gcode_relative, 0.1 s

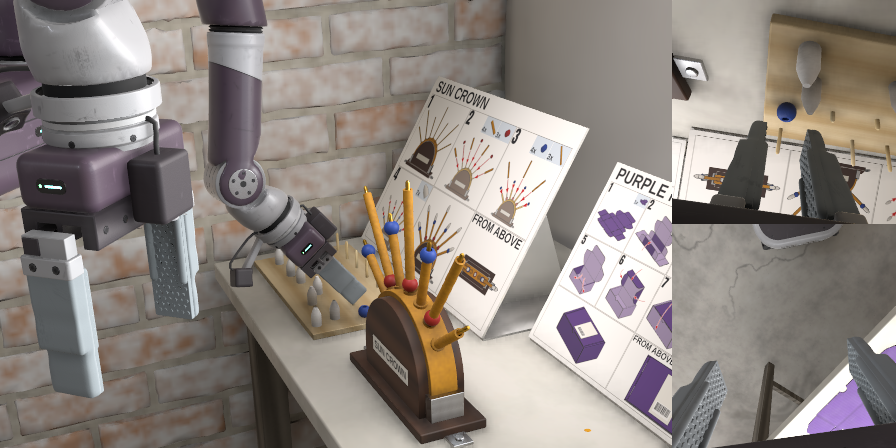R 334 -104 1074, 0 0 -100, 0 100 0, 94. L 210 535 819, 48 42 -77, -66 75 0, 28. Base. Camera 653 -517 1317, -37 86 -34, 92 38 -5

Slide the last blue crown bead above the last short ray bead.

T2 G91 G1 X1.6 Y2.4 Z-4.9
